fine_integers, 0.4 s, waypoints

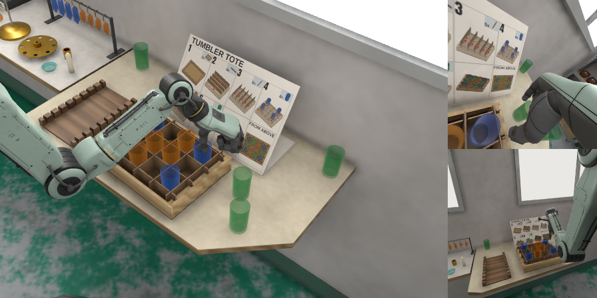R 613 -202 148, 0 1 -100, 67 -74 -1, 46, tips 20 11 148, 19 101 150, 8 52 89, -14 49 79. Base. Camera -168 -810 1160, 55 43 -72, 64 -77 3
61304,-20163,14819,-29271,-11192,1,4643,1982,1118,14835,1949,10095,15001,817,5247,8900,-1382,4884,7935,0,0,0

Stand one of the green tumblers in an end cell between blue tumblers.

61323,-27410,13419,-29446,-10993,-14,4669,1928,1119,14834,1952,10152,15000,817,5245,8981,-1384,4883,7947,-2,1,-5
